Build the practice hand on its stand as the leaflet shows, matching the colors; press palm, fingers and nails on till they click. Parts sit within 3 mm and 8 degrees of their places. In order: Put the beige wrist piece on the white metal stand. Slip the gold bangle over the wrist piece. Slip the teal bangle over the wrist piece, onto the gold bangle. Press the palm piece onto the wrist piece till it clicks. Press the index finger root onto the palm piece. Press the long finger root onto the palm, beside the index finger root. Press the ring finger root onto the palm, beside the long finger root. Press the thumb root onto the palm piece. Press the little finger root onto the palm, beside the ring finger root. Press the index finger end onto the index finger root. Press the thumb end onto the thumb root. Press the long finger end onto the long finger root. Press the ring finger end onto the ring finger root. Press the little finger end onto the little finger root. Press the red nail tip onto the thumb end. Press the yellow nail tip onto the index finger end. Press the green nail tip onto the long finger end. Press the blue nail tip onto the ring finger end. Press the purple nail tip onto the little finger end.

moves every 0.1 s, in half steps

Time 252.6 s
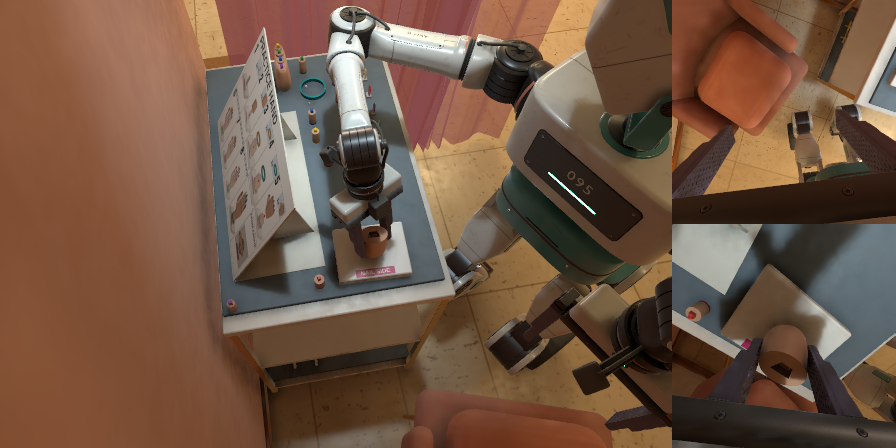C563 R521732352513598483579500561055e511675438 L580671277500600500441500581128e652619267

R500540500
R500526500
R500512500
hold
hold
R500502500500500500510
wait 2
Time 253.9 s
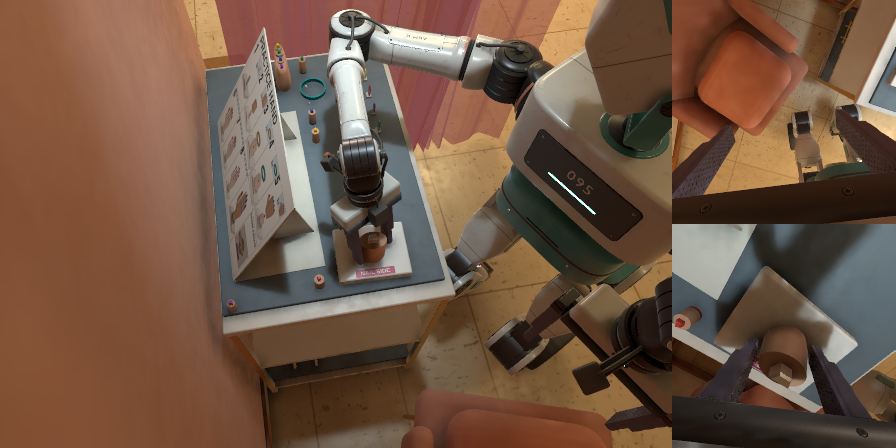C563 R521736352512598483579501561065e511677439 L580671277500600500441500581128e652619267

R498458505
R499436512
R494422527500504500500e509464520
R489422549502508499500e515466535
R484430573503518501500
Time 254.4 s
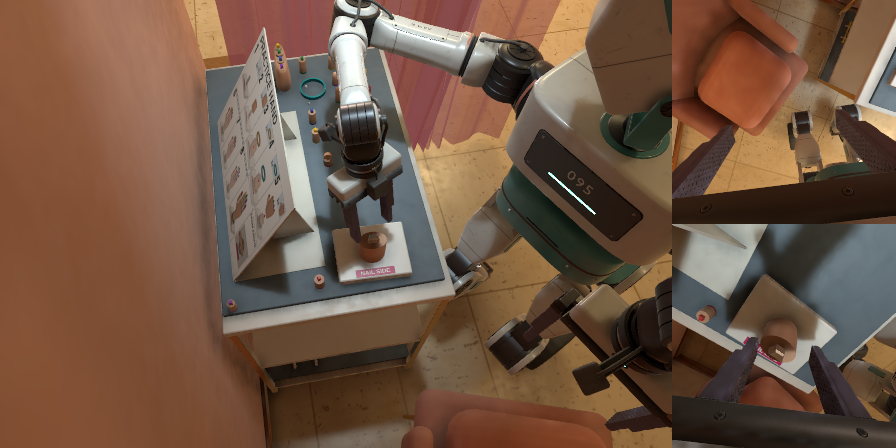C563 R520721357512598482581501559065e513670444 L580671277500600500441500581128e652619267

R478438593504528500500
R474448605504536500500
R473460612504540500500
R470468616504542500500
R470472616504542498500
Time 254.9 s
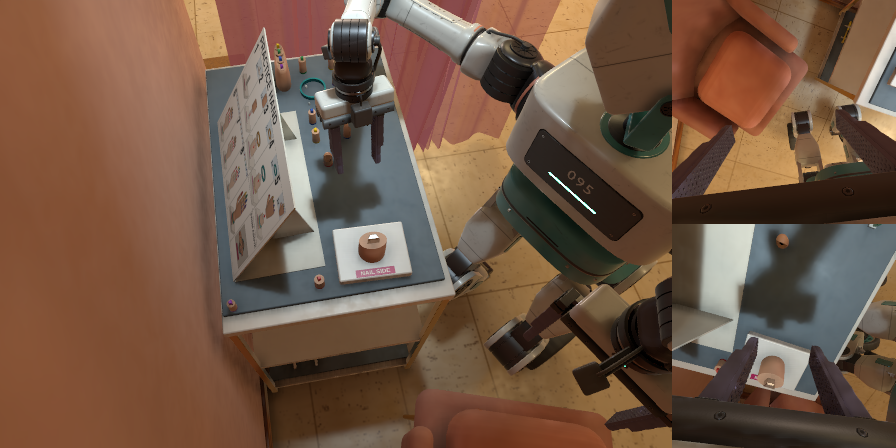C563 R513705388505598482596501528065e526671466 L580671277500600500441500581128e653619267

R468476617502542499500
R467476617503542501500
R471482602503538501500
R478488573503528501500
R481492552503520501500
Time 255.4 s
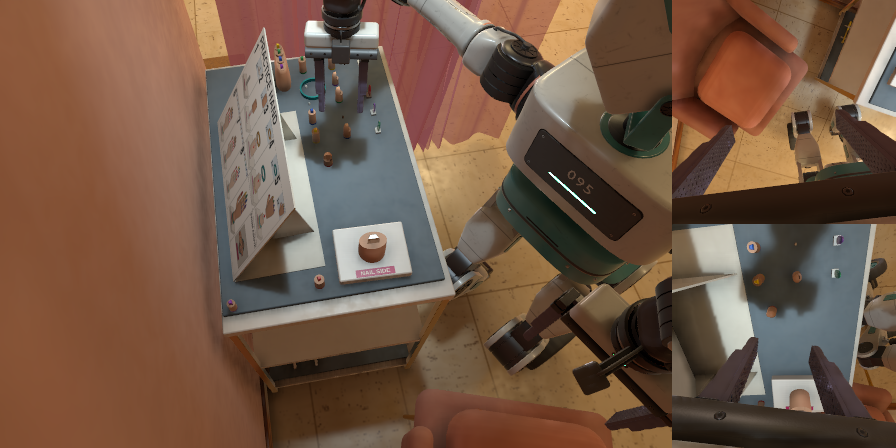C563 R505700416498598481600500493065e540676480 L580671277500600500441500581128e653619267

R483492547502516499500
R484492548502516499517e524492516 Le498500501
R476490565500524500500e539484520
R467486593498534501500e548482525
R457482611498540501500e550480524
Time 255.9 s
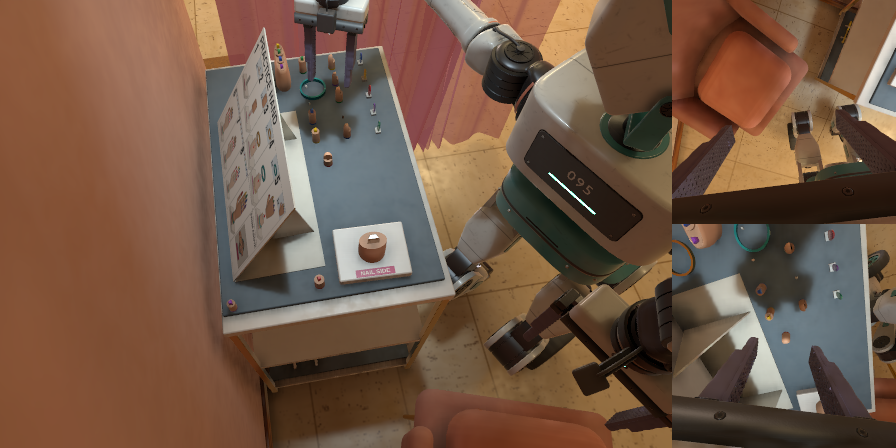C563 R499697433495598482596500471065e549674485 L580671277500600500441500581128e652619267

R451484613498542501500e545464517
R443490608499534503500e535454511
R434494603499524503500e515450500
R422508591501516502500e493452488
R408526573e463464475
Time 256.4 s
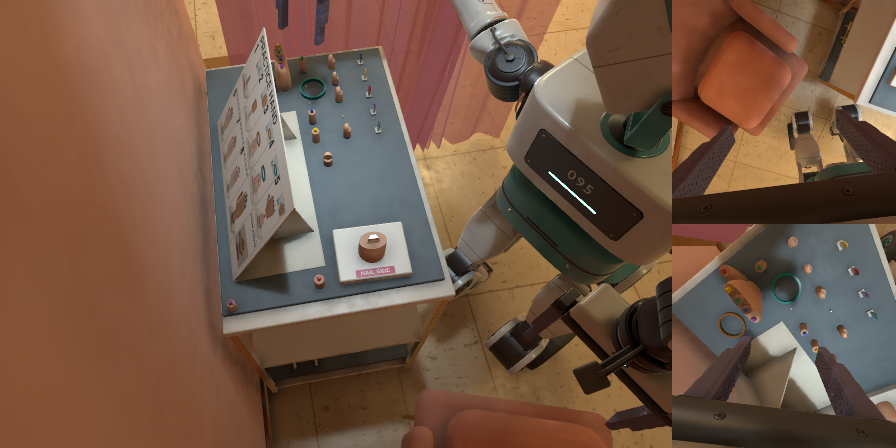C563 R482695462490598482584498446082e555662486 L580671277500600500441500581128e653619267

R401548544e442486469
R403568514502500504500e433518468
R421568495e440540472
R449554489e459540481
R466540487e469532485
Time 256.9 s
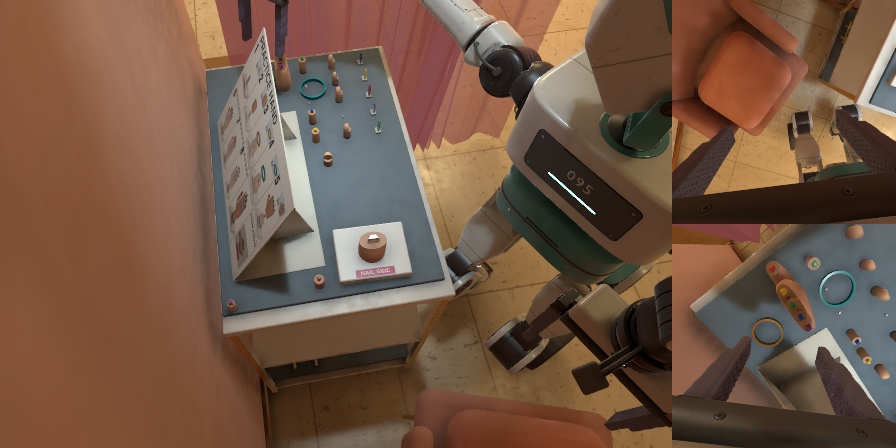C563 R461710467489598482584499445082e540667478 L579671277500600500441500581128e653619267

R470534487e476518486
R471536489e486496489
R473538488e491474489
R468548481e485460480
R461562476e476460469
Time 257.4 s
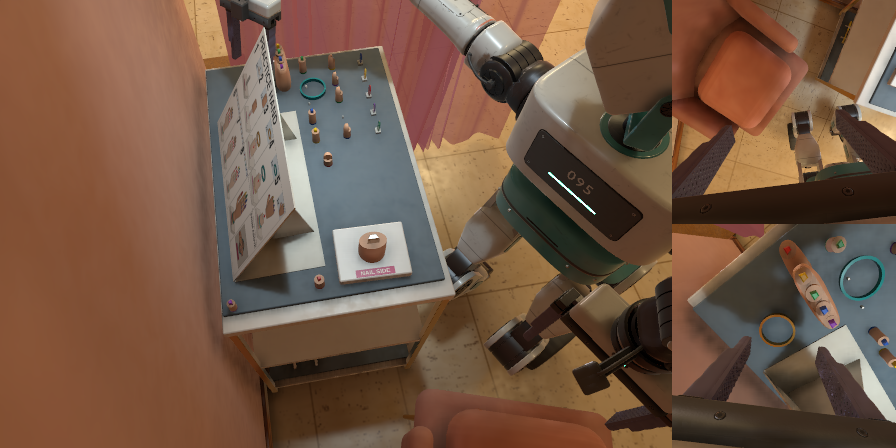C563 R453720463489598483584500445082e535664474 L580671277500600500441500581128e652619267

R467558480e475478472
R480538489
R492518497
R497506499
hold
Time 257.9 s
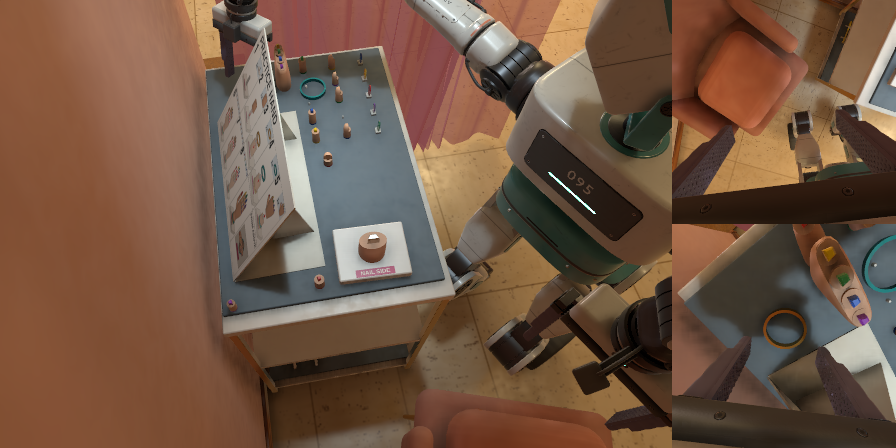C563 R448729460488598483584500445082e531661470 L580671277500600500441500581128e652619267

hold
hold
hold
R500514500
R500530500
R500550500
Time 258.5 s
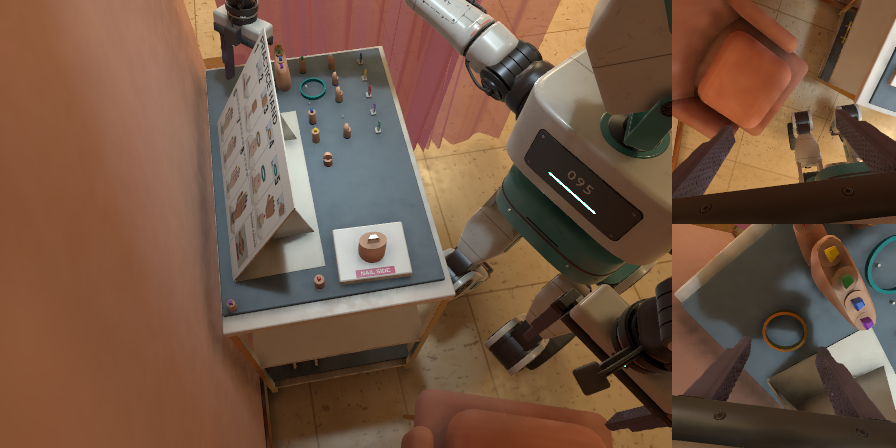C563 R448733460488598483584500445082e531662470 L580671277500600500441500581128e652619267

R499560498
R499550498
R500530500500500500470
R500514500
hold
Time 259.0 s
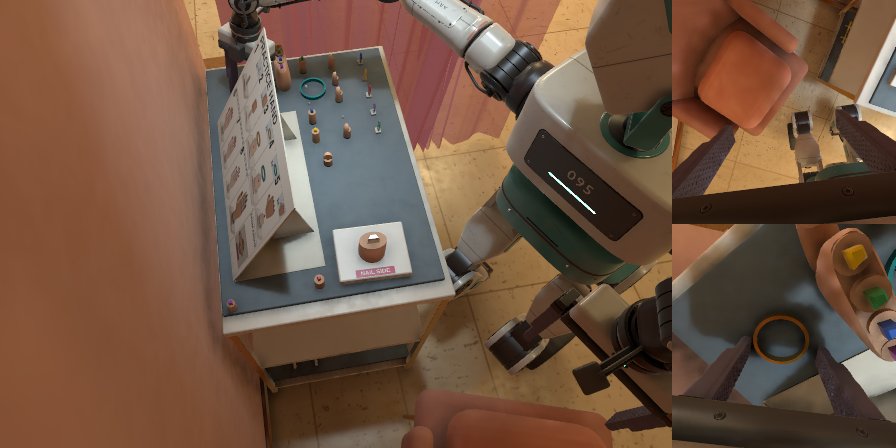C563 R448744460489598483584500445082e530665470 L580671277500600500441500581128e653619267

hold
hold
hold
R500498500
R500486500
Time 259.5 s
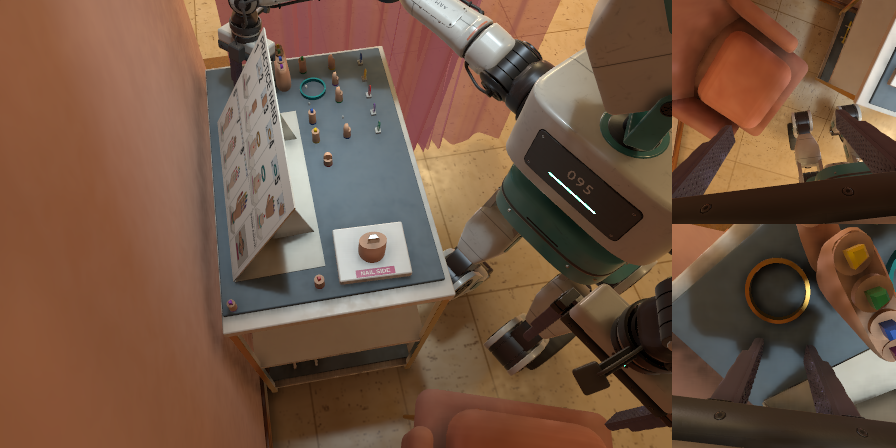C563 R448743460488598483584500445052e530665470 L580671277500600500441500581128e652619267

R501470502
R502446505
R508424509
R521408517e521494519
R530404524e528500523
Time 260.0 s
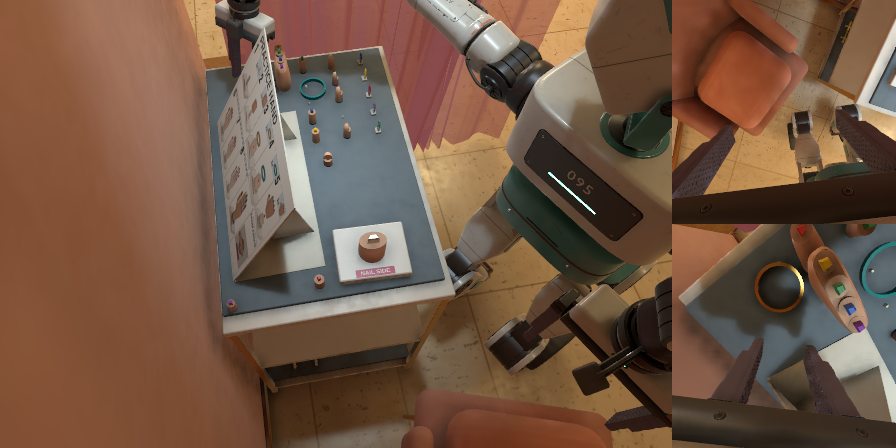C563 R450726462488598483584500445052e534663472 L580671277500600500441500581128e652619267

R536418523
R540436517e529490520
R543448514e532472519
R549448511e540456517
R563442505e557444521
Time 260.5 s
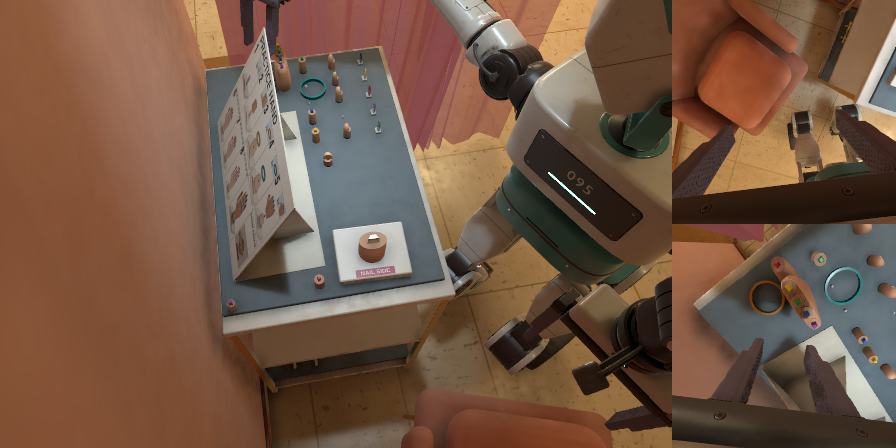C563 R461708467488598483584501445052e543657478 L580671277500600500441500581128e652619267

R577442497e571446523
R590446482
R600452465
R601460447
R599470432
